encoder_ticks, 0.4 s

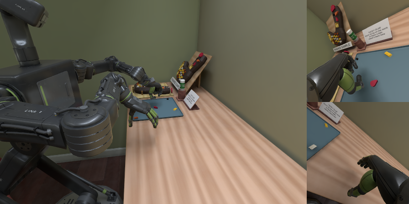R joints 88 10 -88 115 52 -94 91, 401 70 87, -1 0 -100, 98 20 -1, 88, tips 15 -5 124, 21 98 125, 4 98 126, -12 99 122, -28 99 105. L joints 66 80 -73 126 38 -93 96, 424 425 60, 8 11 -99, -63 -76 -13, 11, tips 18 -29 106, 18 -66 108, 6 -44 74, -10 -40 66, -22 -40 58. Torso joints 345. Base. Camera 538 -524 461, -13 90 -41, 99 13 -4
3047,2163,1048,3354,2640,980,3084,88,15,-5,124,21,98,125,4,98,126,-12,99,122,-28,99,105,2800,2956,1219,3481,2484,996,3140,11,18,-29,106,18,-66,108,6,-44,74,-10,-40,66,-22,-40,58,345,0,0,2048

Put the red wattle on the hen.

3048,2162,1049,3354,2641,979,3085,88,15,-5,124,21,98,125,4,99,125,-12,99,122,-28,100,105,2844,2860,1175,3496,2498,848,3262,11,18,-28,107,17,-65,107,6,-44,74,-10,-40,65,-22,-39,60,344,0,0,2048
